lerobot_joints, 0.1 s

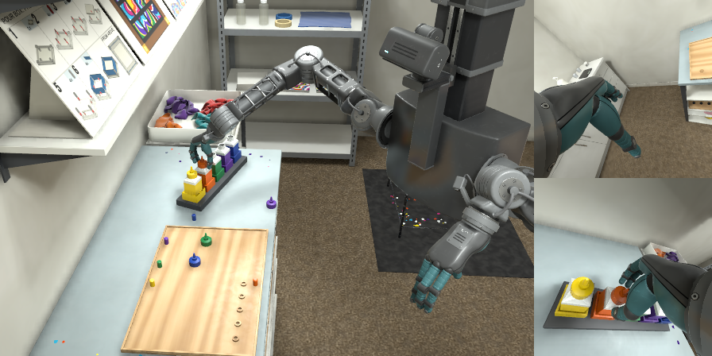R joints 31 105 -51 103 59 -66 96, 392 -695 127, 2 0 -100, 20 -98 1, 50, tips 15 14 124, 24 79 125, 7 80 125, -10 40 65. L joints 83 79 -48 123 82 -93 41, 451 339 378, 1 0 -100, -100 0 -1, 96, tips 15 12 123, 21 -106 124, 4 -106 125, -13 -107 122. Torso joints 506. Base. Camera 1149 761 1103, -49 -69 -54, -81 58 0
{"right_j1.pos": 30.7, "right_j2.pos": 105.4, "right_j3.pos": -50.8, "right_j4.pos": 102.7, "right_j5.pos": 58.9, "right_j6.pos": -66.2, "right_j7.pos": 95.8, "right_grip.pos": 52, "right_thumb_x.pos": 14.6, "right_thumb_y.pos": 14.0, "right_thumb_z.pos": 124.1, "right_index_x.pos": 23.8, "right_index_y.pos": 78.9, "right_index_z.pos": 125.2, "right_middle_x.pos": 6.8, "right_middle_y.pos": 79.6, "right_middle_z.pos": 125.3, "right_ring_x.pos": -9.9, "right_ring_y.pos": 40.1, "right_ring_z.pos": 65.2, "left_j1.pos": 82.8, "left_j2.pos": 78.8, "left_j3.pos": -47.9, "left_j4.pos": 123.2, "left_j5.pos": 82.4, "left_j6.pos": -92.7, "left_j7.pos": 41.2, "left_grip.pos": 100, "left_thumb_x.pos": 15.0, "left_thumb_y.pos": 12.0, "left_thumb_z.pos": 123.1, "left_index_x.pos": 21.1, "left_index_y.pos": -105.7, "left_index_z.pos": 124.2, "left_middle_x.pos": 4.0, "left_middle_y.pos": -106.2, "left_middle_z.pos": 125.3, "left_ring_x.pos": -12.6, "left_ring_y.pos": -106.9, "left_ring_z.pos": 121.5, "t1.pos": 506.3, "forward.pos": 0.0, "left.pos": 0.0, "turn_left.pos": 0.0}

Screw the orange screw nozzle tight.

{"right_j1.pos": 31.2, "right_j2.pos": 112.9, "right_j3.pos": -57.9, "right_j4.pos": 104.2, "right_j5.pos": 63.6, "right_j6.pos": -41.4, "right_j7.pos": 73.1, "right_grip.pos": 53, "right_thumb_x.pos": 14.6, "right_thumb_y.pos": 13.7, "right_thumb_z.pos": 124.1, "right_index_x.pos": 23.8, "right_index_y.pos": 79.3, "right_index_z.pos": 125.2, "right_middle_x.pos": 6.7, "right_middle_y.pos": 80.0, "right_middle_z.pos": 125.3, "right_ring_x.pos": -9.9, "right_ring_y.pos": 40.1, "right_ring_z.pos": 65.7, "left_j1.pos": 82.9, "left_j2.pos": 78.8, "left_j3.pos": -47.9, "left_j4.pos": 123.1, "left_j5.pos": 82.4, "left_j6.pos": -92.7, "left_j7.pos": 41.2, "left_grip.pos": 100, "left_thumb_x.pos": 15.0, "left_thumb_y.pos": 12.0, "left_thumb_z.pos": 123.1, "left_index_x.pos": 21.1, "left_index_y.pos": -105.6, "left_index_z.pos": 124.2, "left_middle_x.pos": 4.0, "left_middle_y.pos": -106.2, "left_middle_z.pos": 125.3, "left_ring_x.pos": -12.6, "left_ring_y.pos": -106.9, "left_ring_z.pos": 121.5, "t1.pos": 506.2, "forward.pos": 0.1, "left.pos": -0.1, "turn_left.pos": 0.0}
